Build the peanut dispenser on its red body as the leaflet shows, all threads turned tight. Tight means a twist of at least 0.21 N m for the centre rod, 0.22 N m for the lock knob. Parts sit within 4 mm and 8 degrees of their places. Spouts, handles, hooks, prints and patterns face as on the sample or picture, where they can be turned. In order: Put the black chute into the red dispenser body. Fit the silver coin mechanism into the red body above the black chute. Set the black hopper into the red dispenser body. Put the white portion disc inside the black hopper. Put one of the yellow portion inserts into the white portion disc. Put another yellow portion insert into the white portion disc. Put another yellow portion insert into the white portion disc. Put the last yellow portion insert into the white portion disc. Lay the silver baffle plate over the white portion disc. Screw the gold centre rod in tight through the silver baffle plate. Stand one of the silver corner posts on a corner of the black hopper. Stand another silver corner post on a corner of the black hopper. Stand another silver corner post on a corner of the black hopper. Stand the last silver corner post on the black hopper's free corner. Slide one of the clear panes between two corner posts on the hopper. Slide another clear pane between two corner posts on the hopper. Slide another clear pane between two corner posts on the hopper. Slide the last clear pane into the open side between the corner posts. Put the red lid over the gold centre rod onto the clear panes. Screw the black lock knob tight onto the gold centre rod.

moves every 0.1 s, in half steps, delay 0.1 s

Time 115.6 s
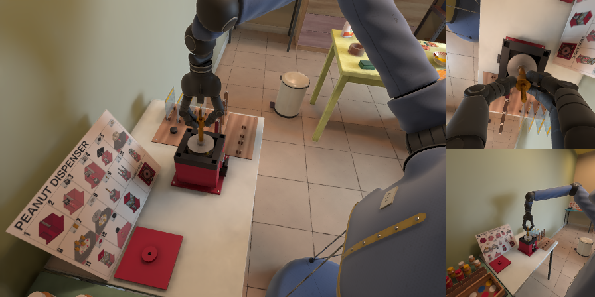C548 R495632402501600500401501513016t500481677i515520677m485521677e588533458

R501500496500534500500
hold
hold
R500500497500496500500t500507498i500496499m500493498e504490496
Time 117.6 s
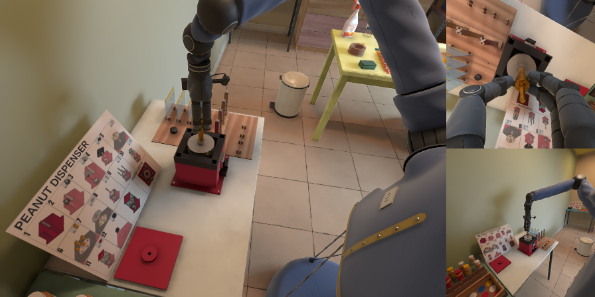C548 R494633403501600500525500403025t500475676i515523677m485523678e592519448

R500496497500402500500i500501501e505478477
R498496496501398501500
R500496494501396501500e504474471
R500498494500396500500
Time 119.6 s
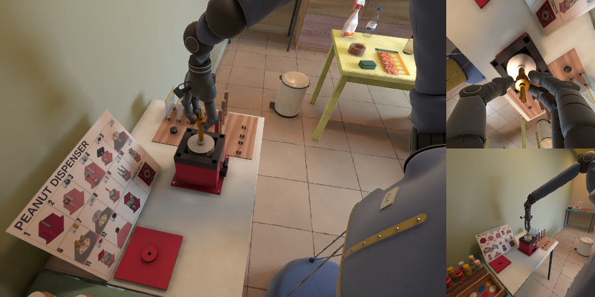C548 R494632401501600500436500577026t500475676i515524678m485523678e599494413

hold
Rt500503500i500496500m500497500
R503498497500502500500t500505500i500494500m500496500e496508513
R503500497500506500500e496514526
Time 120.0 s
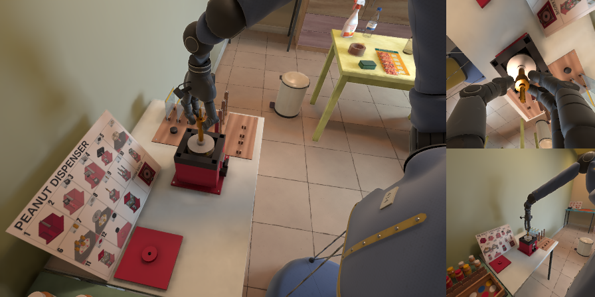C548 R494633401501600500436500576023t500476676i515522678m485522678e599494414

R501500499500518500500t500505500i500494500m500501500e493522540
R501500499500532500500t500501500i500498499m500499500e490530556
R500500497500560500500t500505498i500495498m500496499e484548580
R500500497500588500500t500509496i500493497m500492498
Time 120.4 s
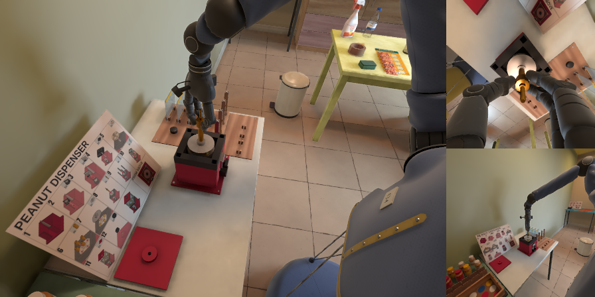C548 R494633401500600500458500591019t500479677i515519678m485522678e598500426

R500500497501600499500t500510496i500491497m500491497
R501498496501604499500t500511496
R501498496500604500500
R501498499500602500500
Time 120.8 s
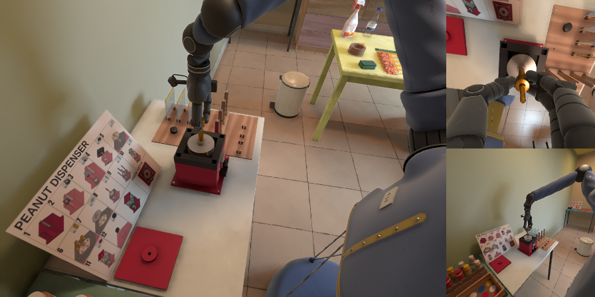C548 R494633401500600500522500598017t500480676i515518678m485520678e596506434

R501498499501602499500e484530529
R500498497501604499500
R501498496500604500500e486530528
R501500499500604500500
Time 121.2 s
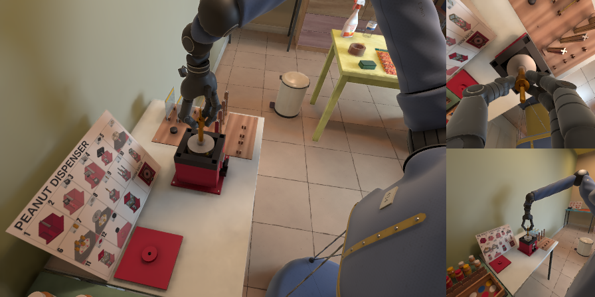C548 R493633402501600500583499556016t500480676i515518678m485520678e594512441

R503500497500604500500
R503498497500604500500e487528523
R503500497501602499500
R503500497501600499500
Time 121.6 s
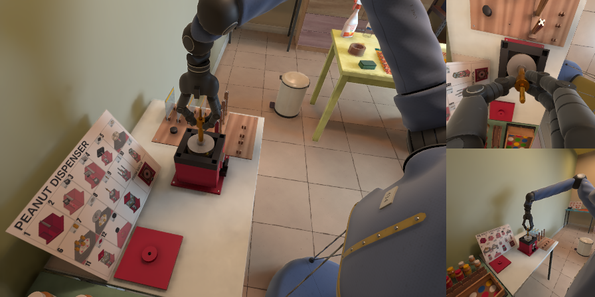C548 R493633402500600500598500482017t500480676i515518678m485520678e592518447

R503500497500598500500e491528522
R503500497500598500500
R503500497500598500500
R503500497500598500500e491526519
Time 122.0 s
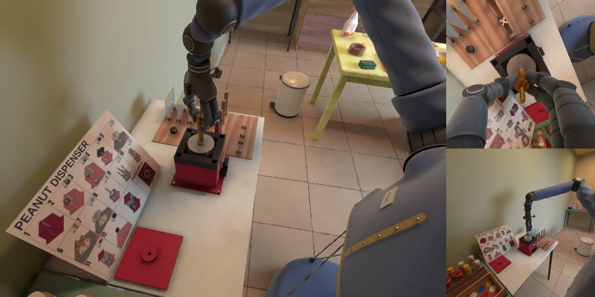C548 R494633403501600500561500421016t500480676i515518678m485520678e591523451

R503500497500598500500
R504500496500598500500
R503500497500596500500e491524516
R503500497500598500500
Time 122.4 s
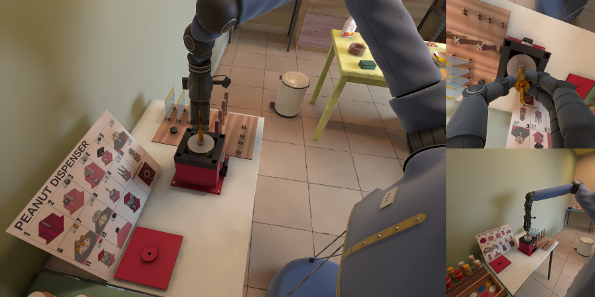C548 R494633403500600500493500400016t500480676i515518678m485520678e589529456

R503500494500598500500e489522512
R503500494500596500500
R501500496501594499500e491520510
R501500496501592499500e500494494
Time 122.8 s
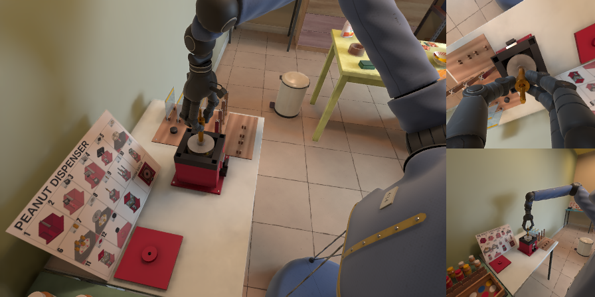C548 R495633403500600500429500430016t500480676i515518678m485520678e588533458

R501500496500594500500e501490493
R501500496501596501500
R501500496500598500500e492520512
R501500496500598500500
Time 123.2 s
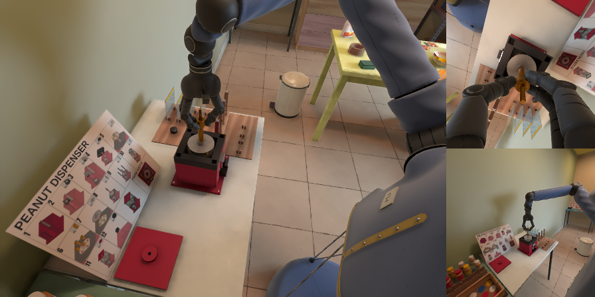C548 R495633402500600500400500493016t500480676i515518678m485520678e588533458

R501500496500574500500
R503500497500536500500
hold
hold
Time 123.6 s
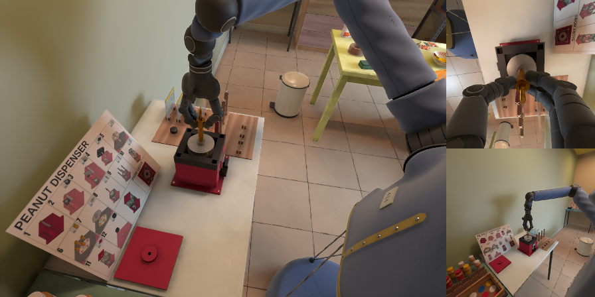C548 R495633402500600500407500536016t500480676i515518678m485520678e587536460

R501498499t500508497i500494498m500495498e501488490
R501496499503494500500t500503499i500498499m500498499e506476484
R501496499501480501500t500499500i500501500m500501500e508472483
R501496499500464500500t500498500i500502500m500502500e504490496
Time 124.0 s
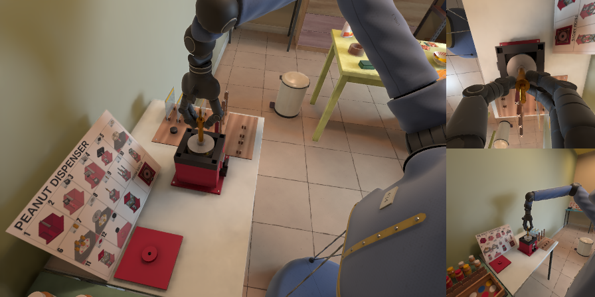C548 R495633402500600501406500533017t500480676i515519678m485521678e587533458

R501496499500438500500t500497500i500503500m500503500
R500498500500414500500
R500496500500404500500e505482488
R501498499500402500500t500499500i500501500m500499500
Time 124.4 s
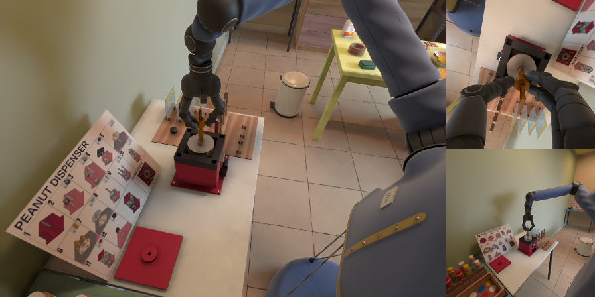C548 R494633402500600500401500483023t500477676i515522678m485524678e589531457

R500496497500400500500i500501500m500499500e506480484
R499498499501402501500t500499500
R499496499501402501500
R499496499500402500500t500499500m500501500e505478483
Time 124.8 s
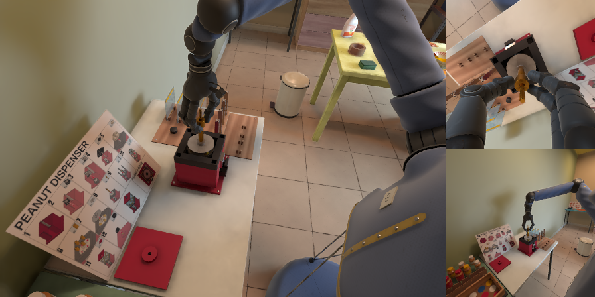C548 R494633403500600500438500422024t500476676i515523678m485523678e590526454

R499496499500400500500
R500498497500402500500
R500498497501402501500e503480479
R498498496501402501500
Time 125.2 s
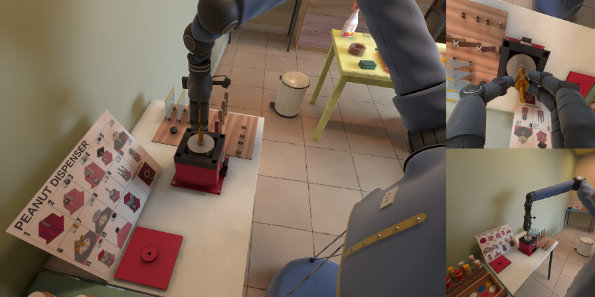C548 R494633403500600500515500401026t500475676i515523678m485524678e592520449

R498496496501402499500e503476476
R500496497500400500500
R498496496500400500500e506476476
R500498497501398501500
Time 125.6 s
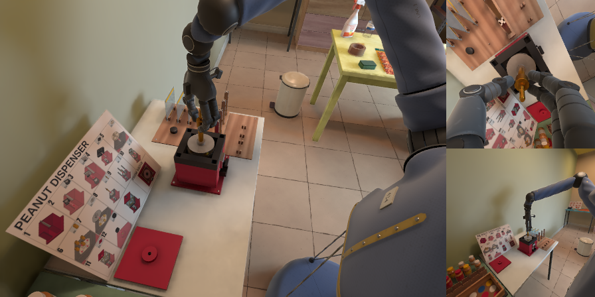C548 R493633403501600500572500430026t500475676i515523678m485524678e593516445

R500496494501398501500e504474471
R500496494500398500500
R500496494500396500500e504476469
R501498496500398500500
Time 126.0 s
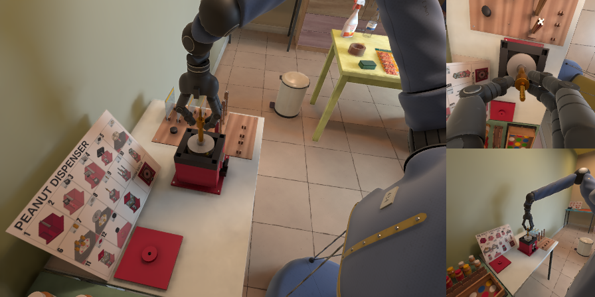C548 R493633402501600500600499500026t500475676i515523678m485524678e594510438

R503496494500398500500
R503496494500398500500e504476466
R501498496500398500500
R504498496501398501500
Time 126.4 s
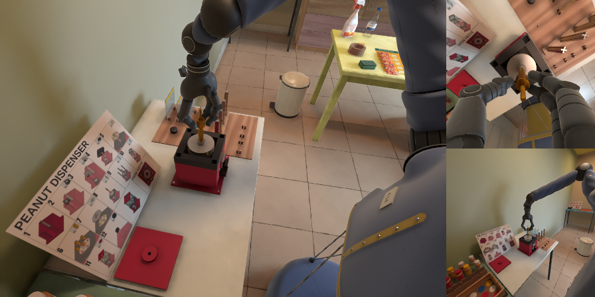C548 R493633402501600500573499569026t500475676i515523678m485524678e596504431

R503496497501398501500e507476463
R503496497500398500500
R503496497500398500500
R504498498500398500500e502480462
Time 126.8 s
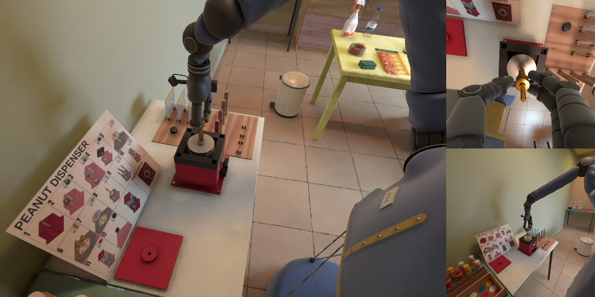C548 R494633401501600501505499600026t500475676i515523678m485524678e598498422

R504496498500400500500
R503496497500406500500e500490473
R503498497500440500500
R501498499500476500500
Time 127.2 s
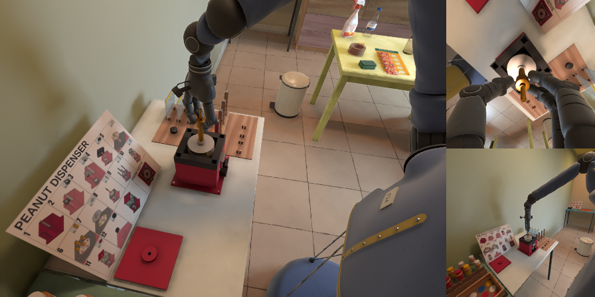C548 R494633401500600501439500579026t500475676i515523678m485524678e599494414

hold
hold
R503500497500504500500t500503500i500496500m500498500e494510519
R503502497500508500500t500505500i500495500m500496500e492516530
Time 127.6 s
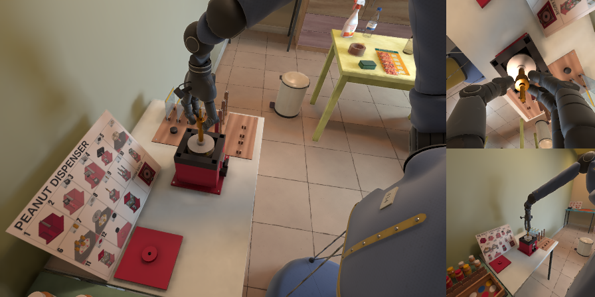C548 R494633402500600500435500576026t500475676i515523678m485524678e599494413

R501502499500518500500i500495500e491522543
R500498497500534500500t500505500i500500499m500496500e487534559
R500498497500564500500t500501500i500498499m500501500e484550580
R500498497500590500500t500504498i500496498m500497499
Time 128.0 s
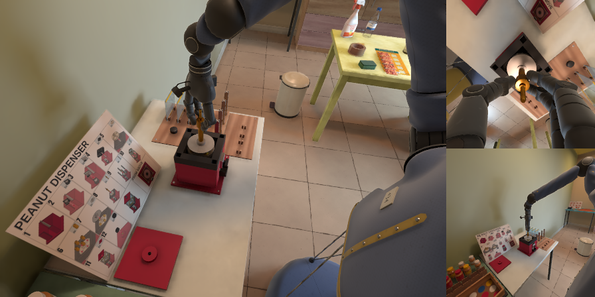C548 R494633401500600500452500588019t500479677i515521678m485521678e598498422

R500498497501600499500t500508497i500492498m500494498
R498498496501602499500t500511496i500491498m500493498
R498498496500602500500t500511496
R499498499500602500500i500491497m500494498
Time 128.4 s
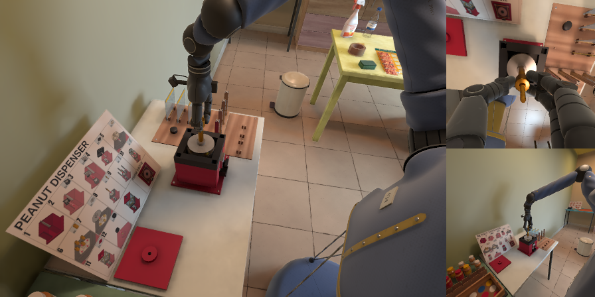C548 R494633401501600500524500597017t500480676i515520678m485519677e596506434

R499498499500602500500e484530529
R499498499500604500500
R501498499500602500500t500511496
R500498500500602500500e487530526
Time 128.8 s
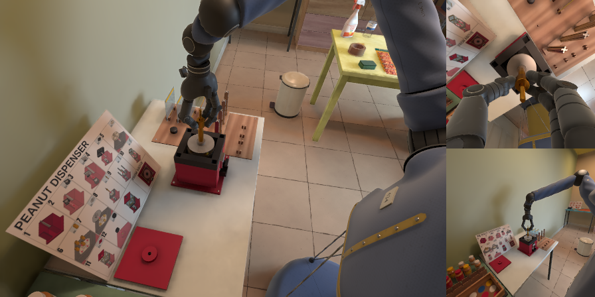C548 R493633402500600500585500553017t500480676i515519678m485519677e594512441

R500498500501602499500
R501498499501604499500
R503500500500602500500e490528526
R503500500500600500500
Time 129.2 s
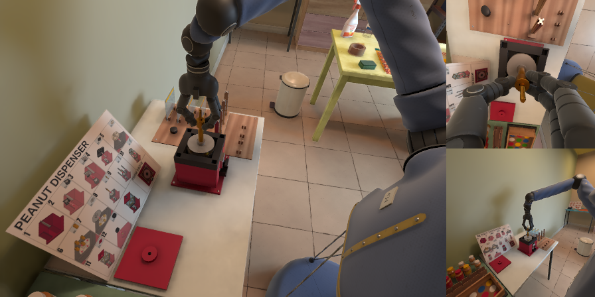C548 R493633402501600500598499480017t500480676i515519678m485519677e592519447

R504498498500598500500
R504500498500598500500e491528519
R504500498501598499500
R504498498501598499500
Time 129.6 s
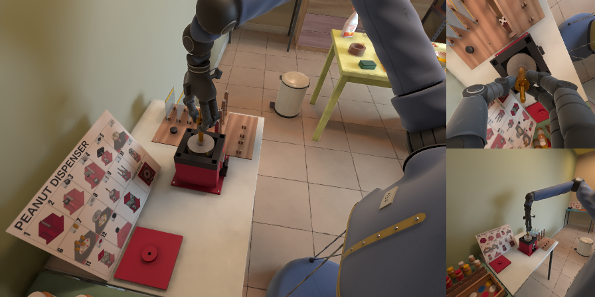C548 R493633403500600500559500420017t500480676i515519678m485519677e591524452

R504500498500598500500e491526519
R506500497500598500500
R506500497500598500500
R504500496500598500500e489522515
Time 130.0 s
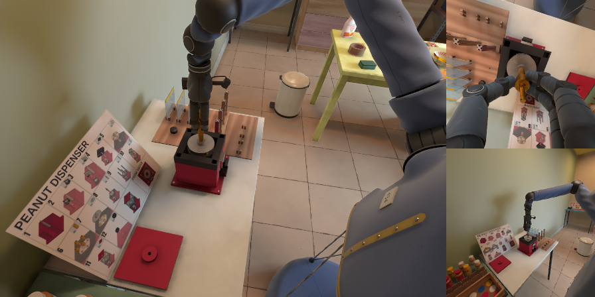C548 R494633403500600500490500400017t500480676i515519678m485519677e589529455

R504500496501596499500
R505500494501596499500
R504500496500594500500e493520510
R503500494500590500500e504492496
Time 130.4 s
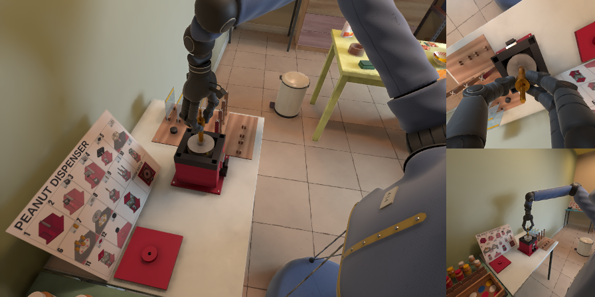C548 R494633403501600500427501431016t500480676i515519678m485519677e588533458

R504500493500594500500e501490493
R503498494500596500500e494508503
R503500494500598500500
R501500493500596500500e489524512
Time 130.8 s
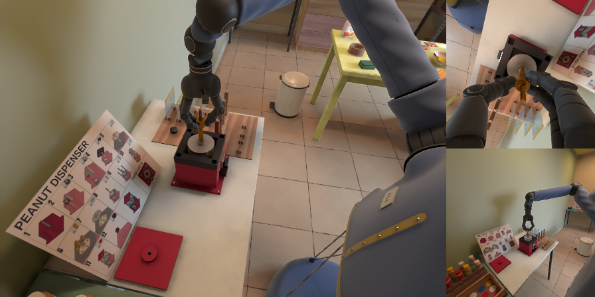C548 R495633402501600500400501494016t500480676i515519678m485520677e588532458

R501500496500574500500
R501500496500532500500
R501500496501508499500
hold
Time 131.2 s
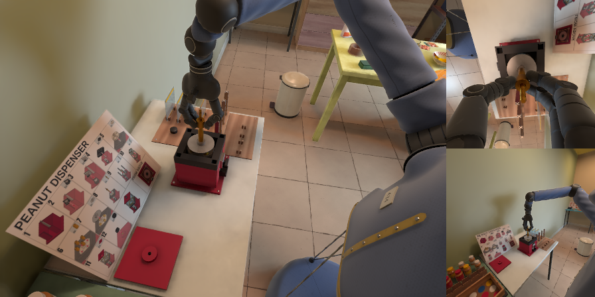C548 R495633402500600500407500536016t500480676i515519678m485520677e587536460

Ri500492498
R501498499500498500500t500505498i500496499m500497499e503498500
R500496497500496500500t500499500i500501500m500501500e507488495
R500496497500486500500t500498500i500502500m500502500e509476487
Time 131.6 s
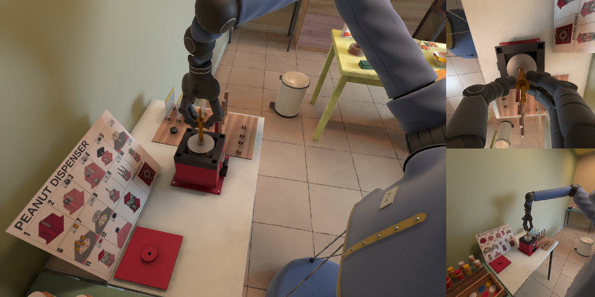C548 R495633402501600500407500536017t500480676i515520678m485520677e587535459

R500496497500472500500t500497500i500503500m500503500
R501496499500448500500
R501498499500422500500
R501498499500408500500t500499500
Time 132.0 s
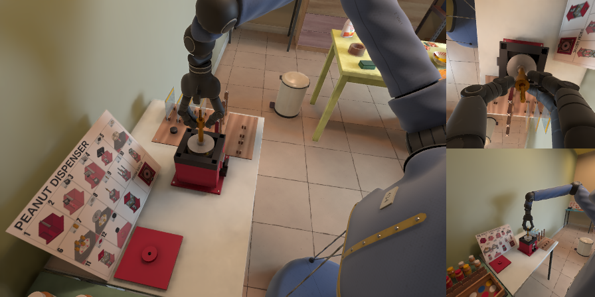C548 R495633402501600500400501508023t500477676i515522678m485523677e588531457

R501496499500402500500t500499500e507486493
R500496500500400500500t500499500
R499496499500402500500t500499500i500501500m500500501e506482487
R499498499500402500500m500501501
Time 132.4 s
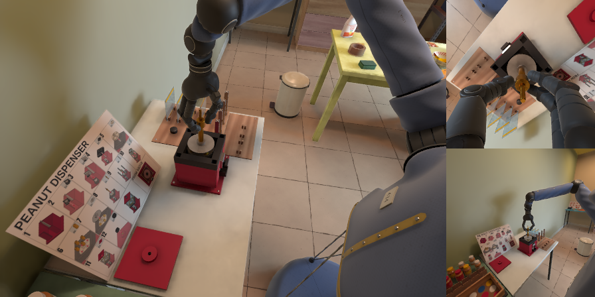C548 R494633402501600500426501432025t500476676i515523678m485523677e590527454

R499498499501404501500e506480484
R499496499500404500500
R500496497500402500500e505478483
R500498497500402500500
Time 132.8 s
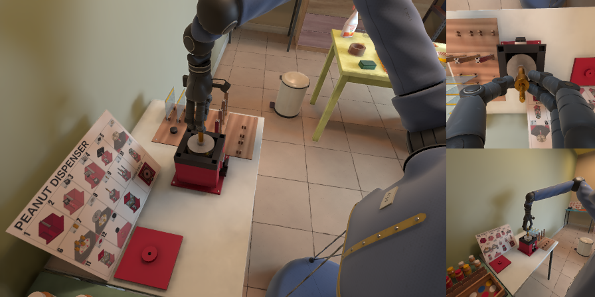C548 R494633403501600500481500402026t500475676i515524678m485524678e591523451

R500498497501404501500e505478480
R500498497500404500500
R498496496500400500500e505478477
R498496496500398500500
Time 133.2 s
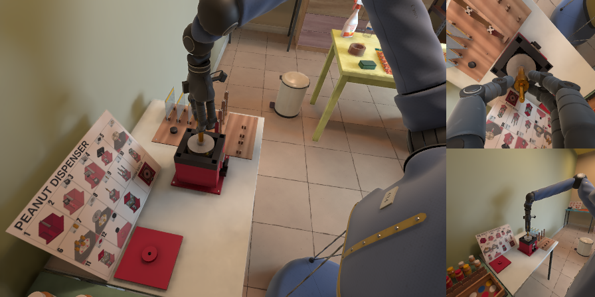C548 R494633403501600500551500414026t500475676i515524678m485524678e593518447

R498496496501398501500e506476473
R500496494500398500500
R500498494500398500500e506476473
R498498496500398500500
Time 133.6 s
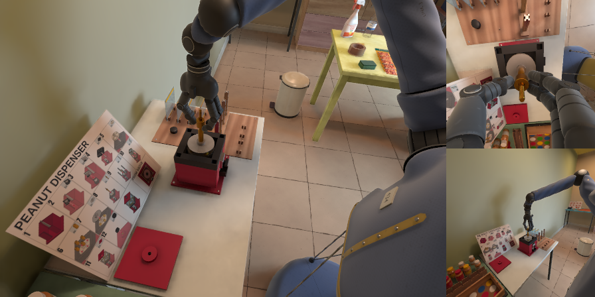C548 R493633402501600500596499473026t500475676i515524678m485524678e594512441

R501496496500398500500
R503496494499396501500e508476470
R503498494500396500500
R503496494501398501500
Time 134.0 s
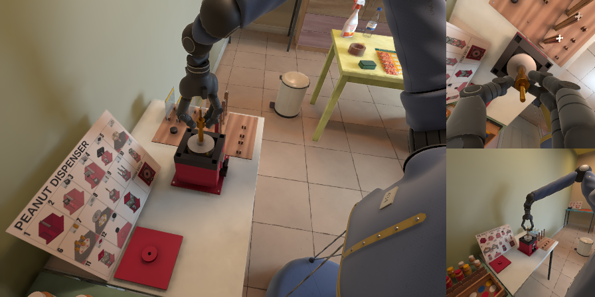C548 R493633402501600500588499547026t500475676i515524678m485524678e596506434

R501496496500398500500
R503496497500398500500e505476464
R503498497500398500500
R504496496500398500500
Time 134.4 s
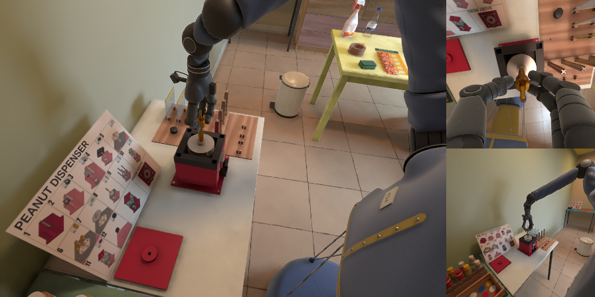C548 R494633402501600501531499595026t500475676i515524678m485524678e597500425

R504496498500398500500e505480462
R504496498500400500500
R503498497500402500500
R501498499500424500500e498494487
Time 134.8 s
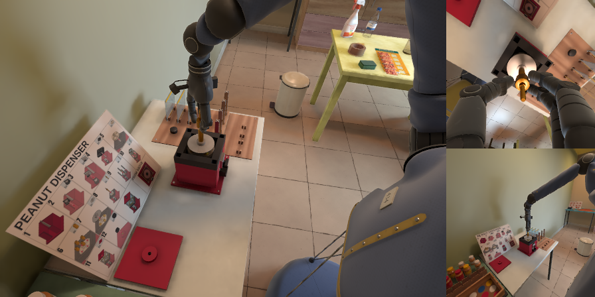C548 R494633401501600500458500591026t500475676i515524678m485524678e598495416

R501498499500462500500
hold
hold
hold
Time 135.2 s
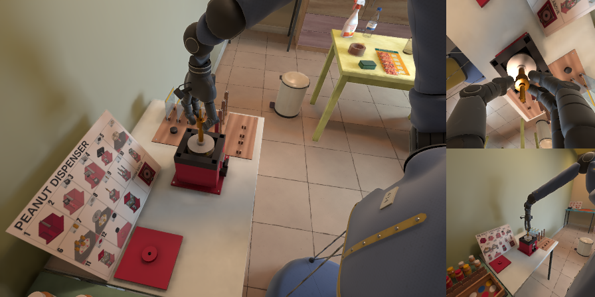C548 R494633402501600500436500577026t500475676i515524678m485524678e598494414

Rt500505500i500495500m500495500e496508513
R503498497500506500500e496514526
R501500499500518500500i500495500m500494500e492522541
R500500497500536500500i500500499m500500499e489534560
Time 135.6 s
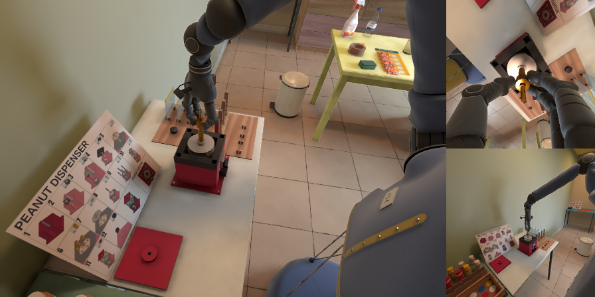C548 R494633402501600500438500579019t500479677i515521678m485521679e599495416

R500500497500564500500t500504499i500497499m500496499e484550580
R500500497500588500500t500508497i500495498m500493497
R498498496500600500500t500511496i500491498m500490497
R498498496501604499500
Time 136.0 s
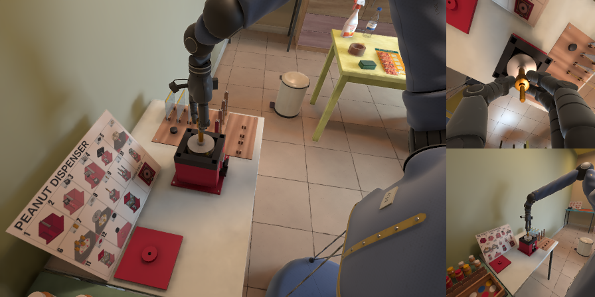C548 R494633402500600500486500599017t500479677i515520678m485519678e597503430

R500498497501602499500
R500498497500602500500
R499498499500604500500t500511496m500493498e487530532
R499498499500602500500i500492497
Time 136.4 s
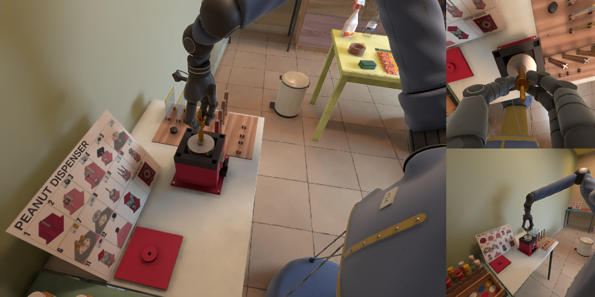C548 R493633402501600500566500575016t500480677i515519678m485519678e594511440

R500500497500602500500
R500500500500602500500e487530526
R501500499501602499500
R501498499501602499500
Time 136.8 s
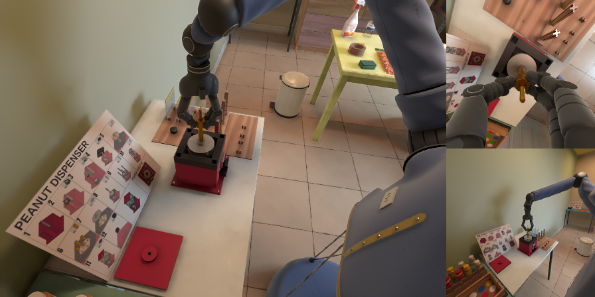C548 R493633402500600500598500518016t500480677i515519678m485519678e593515444

R503500500500600500500e490530526
R503500500500600500500
R504500498500600500500
R504500498500598500500e490526520
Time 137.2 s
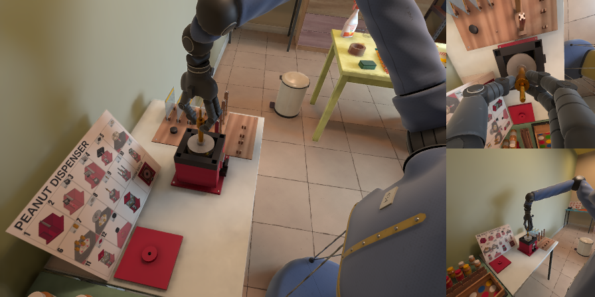C548 R493633402500600500584500446016t500480677i515519678m485519678e591521449

R504500498501598499500
R506500497501598499500
R504500498500598500500e491526519
R506500497500598500500
